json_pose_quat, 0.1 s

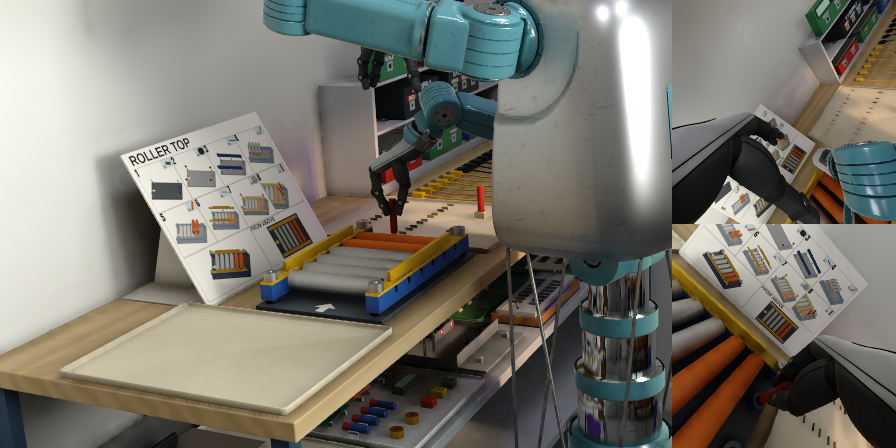R 458 68 94, 0 0 -100, 94 33 0, 6, tips 15 34 125, 21 54 126, 4 55 125. L 412 89 336, 0 0 -100, -100 0 0, 96, tips 15 12 123, 21 -106 124, 4 -106 125. Base. Camera -1041 1469 623, 74 -62 -26, -66 -75 -8
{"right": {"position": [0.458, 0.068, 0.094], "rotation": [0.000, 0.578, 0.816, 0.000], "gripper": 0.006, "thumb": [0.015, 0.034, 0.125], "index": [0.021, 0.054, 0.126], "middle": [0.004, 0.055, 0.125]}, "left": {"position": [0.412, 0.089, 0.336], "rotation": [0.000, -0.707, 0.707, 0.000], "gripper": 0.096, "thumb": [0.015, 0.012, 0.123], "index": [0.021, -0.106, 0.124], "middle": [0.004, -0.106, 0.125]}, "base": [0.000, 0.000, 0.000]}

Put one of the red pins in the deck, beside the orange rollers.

{"right": {"position": [0.459, 0.067, 0.092], "rotation": [-0.003, 0.578, 0.816, 0.001], "gripper": 0.000, "thumb": [0.017, 0.042, 0.123], "index": [0.020, 0.047, 0.124], "middle": [0.004, 0.052, 0.124]}}
